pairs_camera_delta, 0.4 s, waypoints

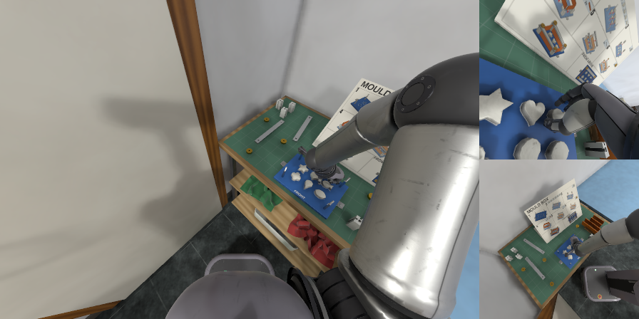R 326 82 607, 5 62 78, 98 -17 7, 17, tips 12 19 105, 13 60 106, 6 37 62, -8 34 55. Base. Head 0 54. Camera 1349, 0 -58 -81

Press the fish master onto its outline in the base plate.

position x=+16 y=-5 z=-18 rotation rx=+3.3 ry=+4.9 rz=-3.5 grip=-1 thumb thumb_x=+0 thumb_y=+0 thumb_z=+0 index index_x=+0 index_y=-1 index_z=+0 middle middle_x=+0 middle_y=+0 middle_z=+0 ring ring_x=+0 ring_y=+0 ring_z=+0 | base forward=+0 left=+0 turn_left=+0.0
